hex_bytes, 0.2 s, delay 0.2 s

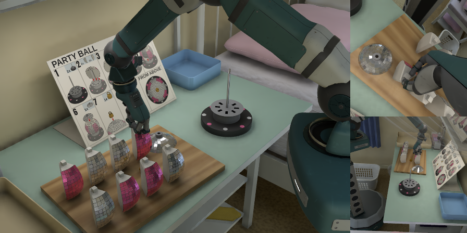R -137 706 1036, -33 88 35, 64 48 -60, 0, tips 17 48 121, 17 69 107, 6 43 75. Base. Camera 833, -1 55 84, 100 1 0

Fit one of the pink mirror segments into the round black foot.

7FD82A7C88857F080CFFF800800800800800800800800800800800800
